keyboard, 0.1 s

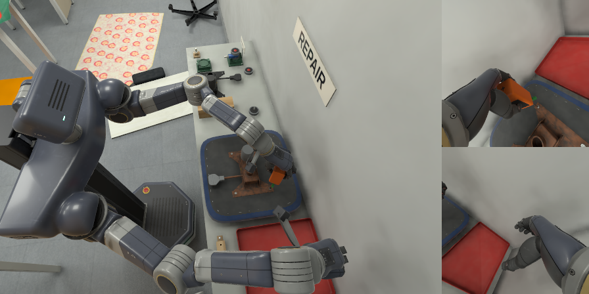R 219 663 56, 0 100 0, 97 0 24, 88, tips 15 -4 124, 21 99 126, 4 99 125, -12 99 122, -28 99 105. L 189 798 335, 5 100 -4, -95 5 30, 35, tips 10 -25 123, 21 -74 125, 4 -76 125, -12 -67 122, -27 -88 110. Base. Camera 1039, -2 87 49, 100 2 0

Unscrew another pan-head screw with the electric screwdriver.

R> x1 L> x15
